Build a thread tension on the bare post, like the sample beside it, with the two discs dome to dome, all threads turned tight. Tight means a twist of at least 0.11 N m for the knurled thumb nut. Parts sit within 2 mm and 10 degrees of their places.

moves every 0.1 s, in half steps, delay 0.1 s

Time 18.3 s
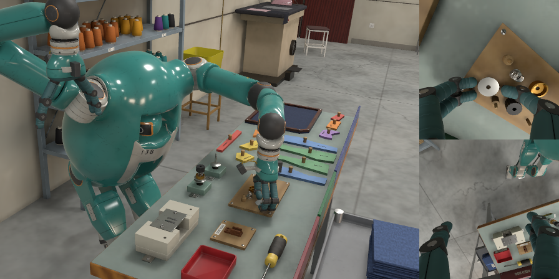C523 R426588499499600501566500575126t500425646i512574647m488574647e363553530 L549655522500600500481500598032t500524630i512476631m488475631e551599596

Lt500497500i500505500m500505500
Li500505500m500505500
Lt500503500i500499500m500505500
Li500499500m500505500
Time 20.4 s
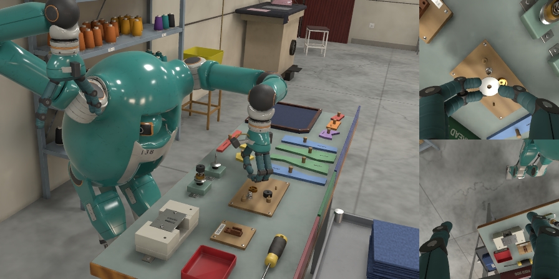C523 R426588499499600501566500575126t500425646i512574647m488574647e363553530 L540637535501600499455501589024t500522630i512480630m488483630e560590606

L447482577502462502500t500496498
L447488577502464502500
L447494577502464502500e521490539
L447498577502462500500t500496499
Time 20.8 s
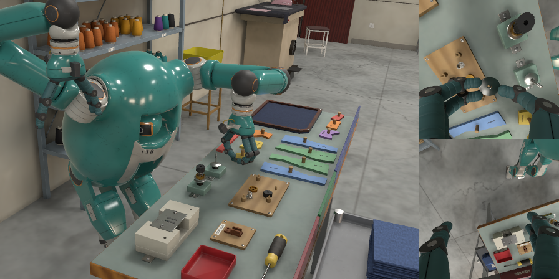C523 R426588499499600501566500575126t500425646i512574647m488574647e363553530 L529634552500600499433501574024t500522630i512481630m488483630e565588615

L447502575502462500500
L452506572502466502500
L461510558502472502500
L472512541502478502500
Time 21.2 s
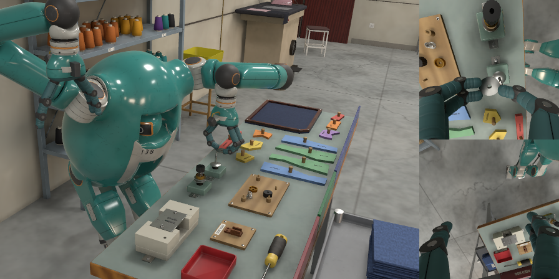C523 R426588499499600501566500575126t500425646i512574647m488574647e363553530 L519635567501600500417501555024t500522630i512481630m488483630e568588621

L486514522
L495514507500496500500t500497498
L500510500
L500504498
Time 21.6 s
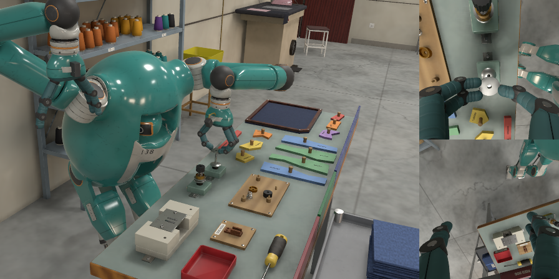C523 R426588499499600501566500575126t500425646i512574647m488574647e363553530 L517638569500600500414500550024t500522630i512481630m488483630e569589622

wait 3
L500500498
L500502498
L500506498
L500510498
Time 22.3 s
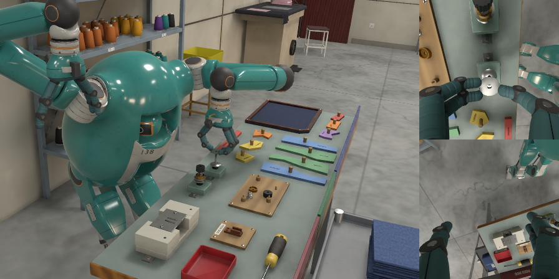C523 R426588499499600501566500575126t500425646i512574647m488574647e363553530 L517638569500600500414500551024t500522630i512481630m488483630e569589622

L500512500
L500512500
L500512500
L500512500
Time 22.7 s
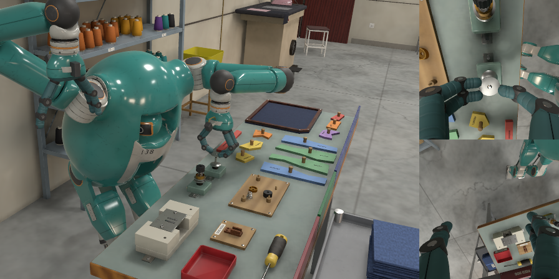C523 R426588499499600501566500575126t500425646i512574647m488574647e363553530 L517641569500600500414500551024t500523630i512481630m488483630e569591622

L500512500
L500512500
L500512500
L500512500
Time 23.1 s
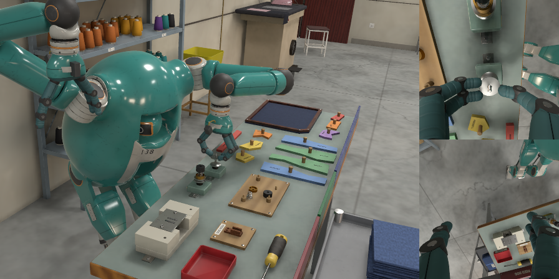C523 R426588499499600501566500575126t500425646i512574647m488574647e363553530 L517643569500600500414500551024t500523630i512481630m488483630e569592622

L500512500
L500512500
L500512500
L500510500
